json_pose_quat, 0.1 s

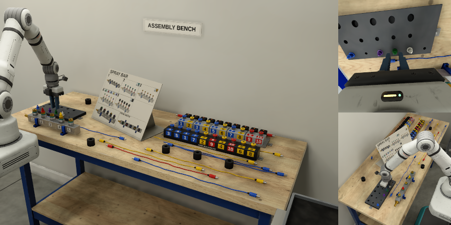R 533 179 63, -1 0 -100, -2 -100 0, 23. Base. Camera -716 -1198 741, 82 43 -38, 47 -88 1
{"arm": {"position": [0.533, 0.179, 0.063], "rotation": [0.002, 1.000, -0.009, -0.003], "gripper": 0.023}, "base": [0.000, 0.000, 0.000]}

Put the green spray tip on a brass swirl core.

{"arm": {"position": [0.534, 0.178, 0.057], "rotation": [0.001, 1.000, -0.009, -0.003]}}
